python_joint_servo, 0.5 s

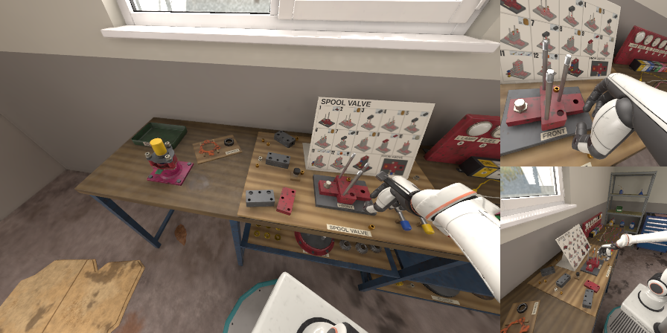R joints 5 -19 137 15 27 -11, 517 37 80, 8 27 -96, 98 -20 2, 13, tips 24 42 155, 25 91 157, 9 62 105, -14 57 94, -30 55 84. Torso joints 390. Base. Camera 6 202 607, 56 40 -73, 58 -82 0
arm.servo_j([0.083, -0.334, 2.387, 0.256, 0.471, -0.200])
arm.gripper.move(0.013)
arm.move_thumb(0.024, 0.042, 0.155)
arm.move_index(0.025, 0.091, 0.157)
arm.move_middle(0.009, 0.062, 0.105)
arm.move_ring(-0.014, 0.057, 0.094)
arm.move_little(-0.030, 0.055, 0.084)
torso.move(0.390)
base.move(0.000, 0.000, 0.000)

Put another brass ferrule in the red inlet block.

arm.servo_j([-0.033, -0.438, 2.484, -0.469, 0.476, 0.783])
arm.gripper.move(0.012)
arm.move_index(0.025, 0.090, 0.156)
arm.move_middle(0.009, 0.062, 0.106)
